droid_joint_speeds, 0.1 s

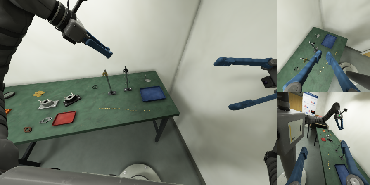R joints 30 46 21 124 -82 111 -83, 329 -227 1261, -1 98 -22, 90 11 43, 124. L joints 90 55 -48 118 -121 109 -28, 506 187 1259, 50 -43 -76, -79 -58 -19, 17. Camera 101 7 1429, 70 6 -71, 9 -100 0

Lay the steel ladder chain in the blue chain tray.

[0.00, 0.00, 0.00, 0.00, 0.00, 0.00, 0.00, 0.00, 0.03, -0.24, -0.52, -0.57, -0.22, -0.07, -0.75, 0.86]
